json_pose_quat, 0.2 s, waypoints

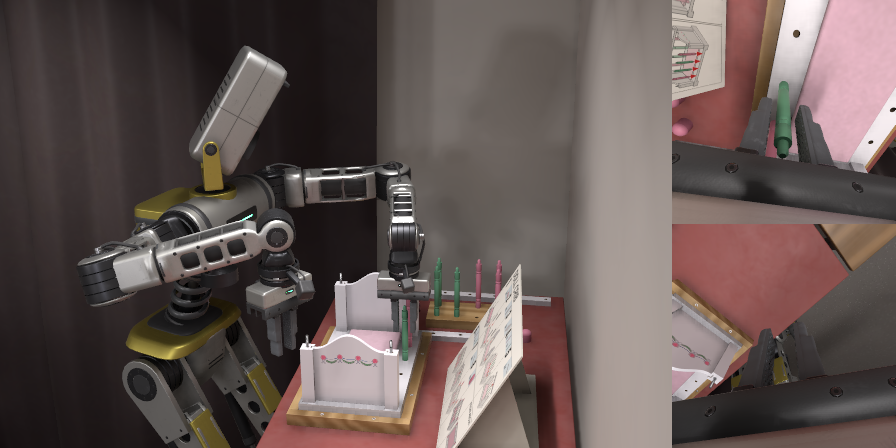R 411 -350 282, 0 1 -100, -28 -96 -1, 21. L 448 102 123, 0 1 -100, -97 -25 0, 26. Base. Camera 1107 -1484 951, -43 84 -32, 89 45 -3
{"right": {"position": [0.411, -0.350, 0.282], "rotation": [0.005, -0.990, 0.142, 0.001], "gripper": 0.021}, "left": {"position": [0.448, 0.102, 0.123], "rotation": [0.003, -0.791, 0.612, 0.001], "gripper": 0.026}, "base": [0.000, 0.000, 0.000]}

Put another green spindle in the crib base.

{"left": {"position": [0.449, 0.103, 0.150], "rotation": [0.005, -0.791, 0.612, -0.003], "gripper": 0.032}}
